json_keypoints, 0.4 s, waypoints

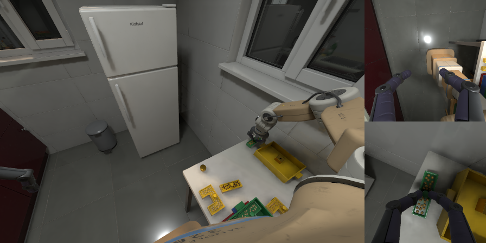R 352 -671 847, 16 -37 -91, -92 -40 0, 10, tips 0 -13 146, 0 13 146. L 341 263 1166, 0 0 -100, 0 -100 0, 59, tips 0 38 146, 0 -38 146. Base. Head -26 43. Camera 91 -38 1478, 66 -32 -68, -44 -90 0
{"right": {"points": [332.8, -625.9, 956.3, 366.2, -664.6, 846.7, 338.6, -676.6, 846.7], "thumb": [0.0, -13.3, 145.9], "index": [0.0, 13.3, 146.1]}, "left": {"points": [341.4, 262.8, 1285.7, 341.1, 223.4, 1165.6, 341.1, 302.8, 1165.8], "thumb": [0.0, 38.5, 145.7], "index": [0.0, -37.5, 146.4]}, "base": [0.0, 0.0, 0.000], "head": [-0.450, 0.750]}

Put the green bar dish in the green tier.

{"right": {"points": [325.3, -557.7, 989.1, 354.4, -600.2, 880.3, 335.9, -607.8, 880.1], "thumb": [0.0, -3.8, 142.4], "index": [0.0, -0.7, 140.6]}, "left": {"points": [340.9, 263.2, 1285.8, 340.6, 223.6, 1165.7, 340.6, 303.4, 1165.8], "thumb": [0.0, 38.7, 145.8], "index": [0.0, -37.6, 146.5]}}
